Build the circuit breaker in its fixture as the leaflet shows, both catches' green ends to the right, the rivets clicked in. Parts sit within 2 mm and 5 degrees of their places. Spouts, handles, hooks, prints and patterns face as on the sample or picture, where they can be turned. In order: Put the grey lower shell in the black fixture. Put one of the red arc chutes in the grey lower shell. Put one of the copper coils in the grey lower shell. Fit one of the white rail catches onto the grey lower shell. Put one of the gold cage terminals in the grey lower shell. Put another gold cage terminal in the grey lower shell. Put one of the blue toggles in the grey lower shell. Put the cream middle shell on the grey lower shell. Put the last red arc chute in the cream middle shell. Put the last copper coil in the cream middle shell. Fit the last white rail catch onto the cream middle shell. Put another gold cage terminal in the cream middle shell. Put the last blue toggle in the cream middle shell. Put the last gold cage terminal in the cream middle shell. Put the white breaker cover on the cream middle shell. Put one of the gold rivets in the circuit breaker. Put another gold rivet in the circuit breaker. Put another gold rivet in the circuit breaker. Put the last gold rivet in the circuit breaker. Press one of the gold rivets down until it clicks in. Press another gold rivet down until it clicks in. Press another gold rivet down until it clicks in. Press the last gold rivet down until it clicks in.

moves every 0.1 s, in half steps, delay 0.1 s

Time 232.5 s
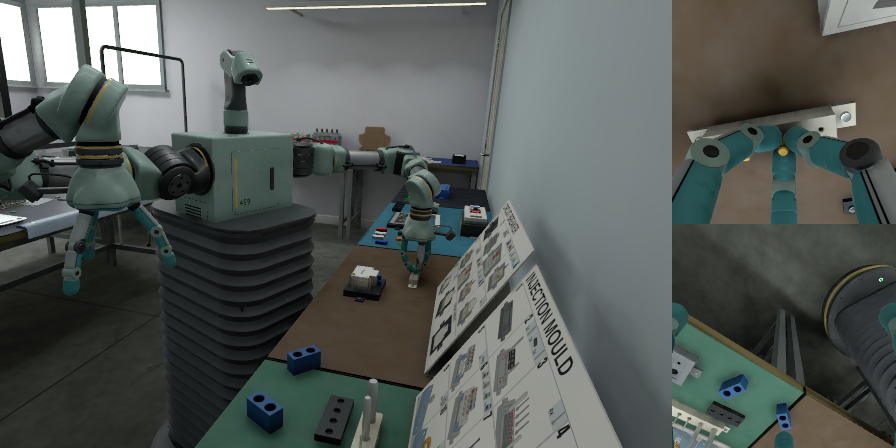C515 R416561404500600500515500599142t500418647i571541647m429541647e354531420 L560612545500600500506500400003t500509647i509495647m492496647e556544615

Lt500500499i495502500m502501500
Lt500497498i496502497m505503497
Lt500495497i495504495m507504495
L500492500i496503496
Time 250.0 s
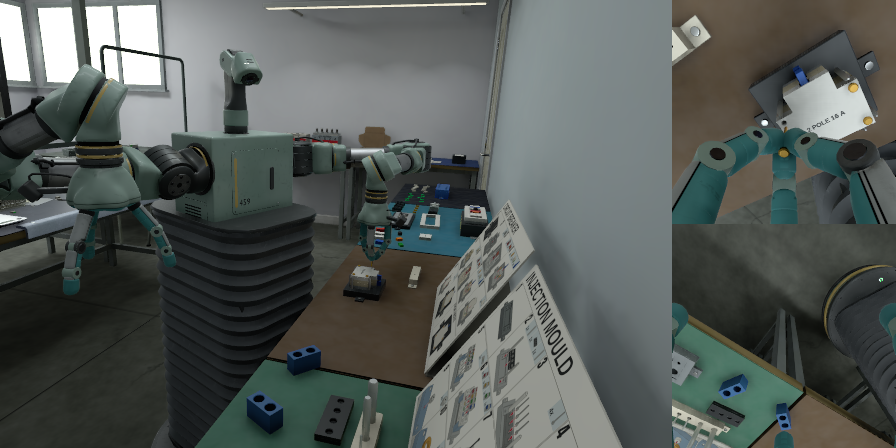C515 R416561404500600500515500599142t500418647i571541647m429541647e354531420 L527598531500600500471500404000t500508646i506496647m493496646e561537592

L502508503
L502516503
L502518503
L501522502
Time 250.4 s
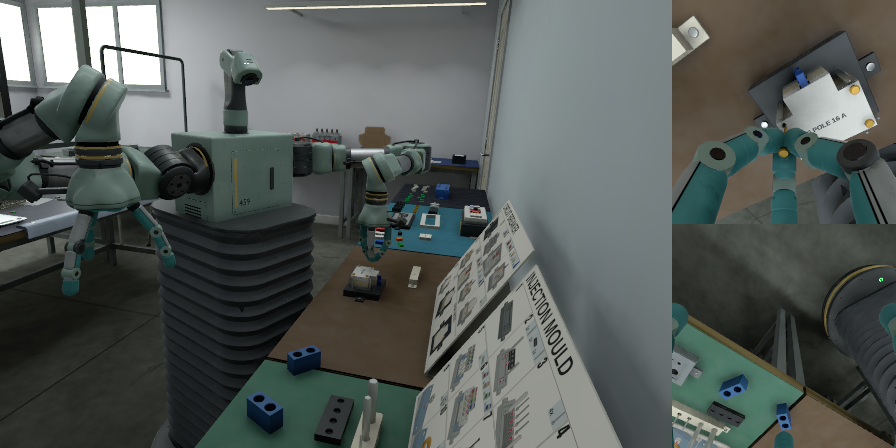C515 R416561404500600500515500599142t500418647i571541647m429541647e354531420 L527599531500600500471500404000t500508646i506496647m493496646e561538593

L498522501
L498516501
hold
hold
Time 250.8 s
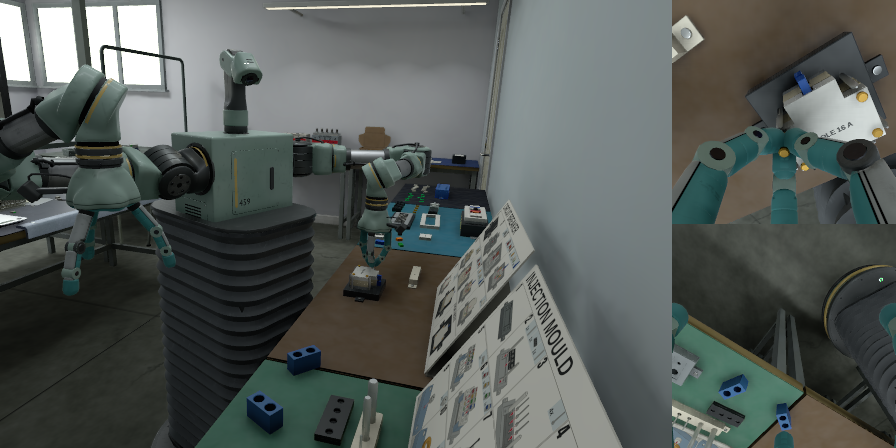C515 R416561404500600500515500599142t500418647i571541647m429541647e354531420 L527603531500600500471500404000t500508646i506496647m493496646e561540592

hold
Lt500497498i496502498m504502498
Lt500499499i499501499m501501499
Lt500501500i501500500m499500500
Lt500502500i502499500m498499500
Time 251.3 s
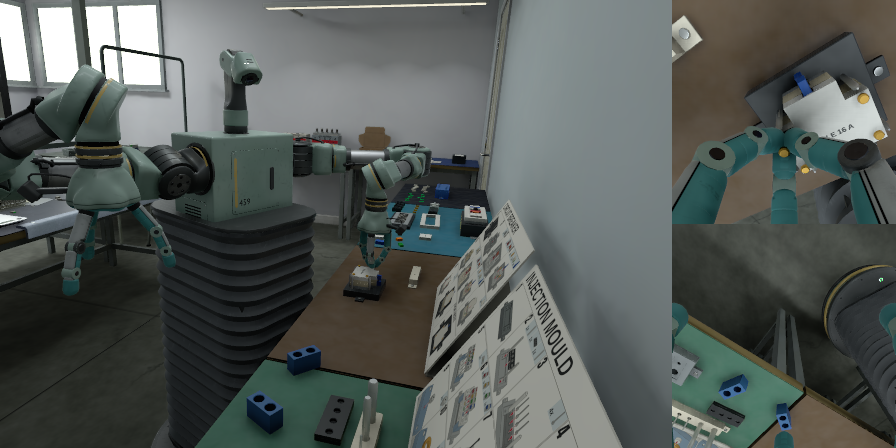C515 R416561404500600500515500599142t500418647i571541647m429541647e354531420 L527603531500600500471500404000t500508646i507496647m493496646e561541592

Lt500503500i503498500m497498500
Lt500504500i504498500m496498500
Lt500507500i507496500m494496500
hold
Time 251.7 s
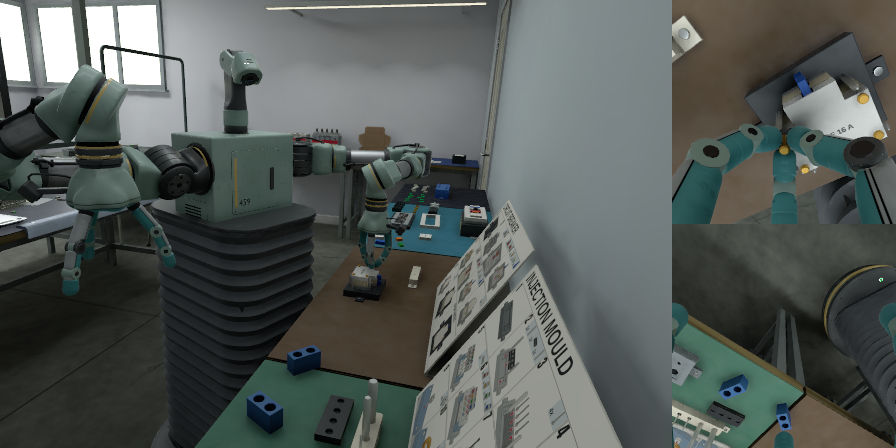C515 R416561404500600500515500599142t500418647i571541647m429541647e354531420 L527603531500600500471500404008t500512646i510494647m489494646e561541592

hold
hold
L499496503
L499482503
L499466503
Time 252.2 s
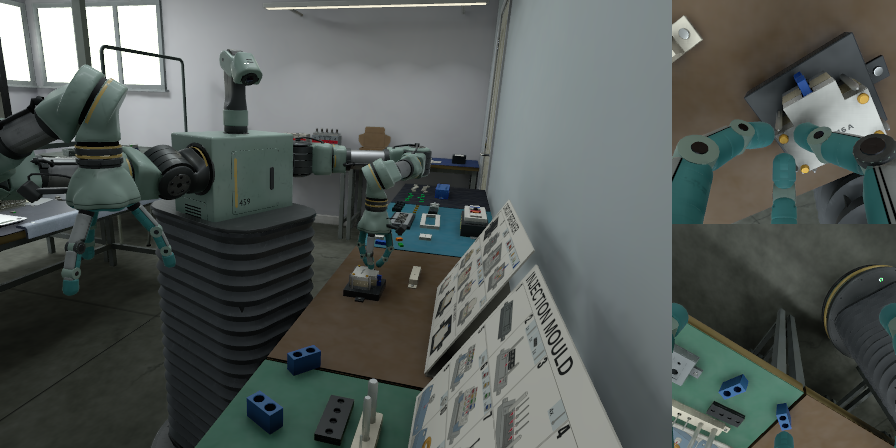C515 R416561404500600500515500599142t500418647i571541647m429541647e354531420 L527603531500600500471500404018t500517646i515492647m485492646e561541592

L499454503
L499450503
L499464503
L501478502
